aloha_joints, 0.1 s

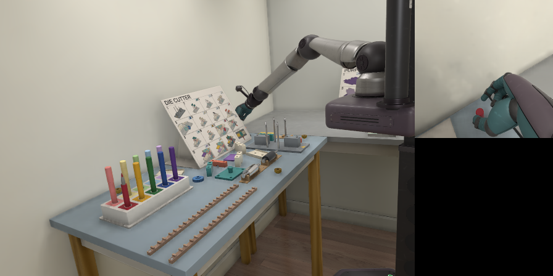R joints 22 80 25 48 7 8 13, 848 -76 69, 34 52 -79, 83 -55 0, 18, tips 15 24 125, 15 70 126, 6 44 74, -10 40 66, -21 39 60. Torso joints 736. Base. Camera -408 1025 420, 78 -57 -25, -61 -78 -11
[0.385, 1.393, 0.438, 0.832, 0.120, 0.139, 0.219, 0.19, 0.015, 0.024, 0.125, 0.015, 0.070, 0.126, 0.006, 0.044, 0.074, -0.010, 0.040, 0.066, -0.021, 0.039, 0.060, 0.736, 0.000, 0.000, 0.000]

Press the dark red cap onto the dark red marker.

[0.373, 1.409, 0.431, 0.808, 0.121, 0.138, 0.223, 0.19, 0.016, 0.025, 0.124, 0.015, 0.070, 0.125, 0.006, 0.043, 0.074, -0.010, 0.040, 0.066, -0.021, 0.039, 0.059, 0.736, 0.000, 0.000, 0.000]
